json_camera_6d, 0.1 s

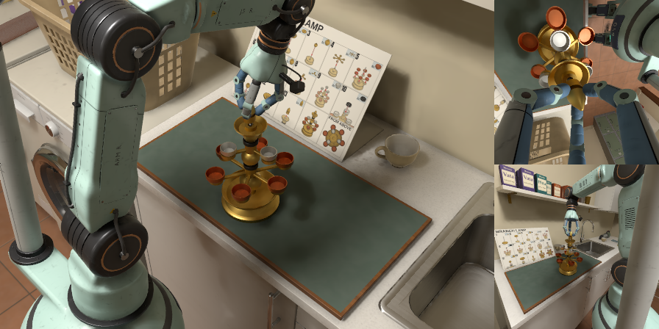R 6 -115 1160, -27 73 62, -94 -6 -34, 21, tips 0 -19 145, 16 9 145, -16 10 145. Base. Camera 1014, 0 -72 -69
{"arm": {"position": [0.006, -0.115, 1.160], "rotation": [0.211, 0.676, -0.706, -0.939, -0.060, -0.338], "gripper": 0.021, "thumb": [0.000, -0.019, 0.145], "index": [0.016, 0.009, 0.145], "middle": [-0.016, 0.010, 0.145]}, "base": [0.000, 0.000, 0.000]}

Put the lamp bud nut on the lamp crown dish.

{"arm": {"position": [0.007, -0.112, 1.163], "rotation": [0.210, 0.676, -0.706, -0.940, -0.060, -0.337], "gripper": 0.006, "thumb": [0.000, -0.013, 0.143], "index": [0.010, 0.006, 0.142], "middle": [-0.009, 0.005, 0.141]}, "base": [0.000, 0.000, 0.000]}
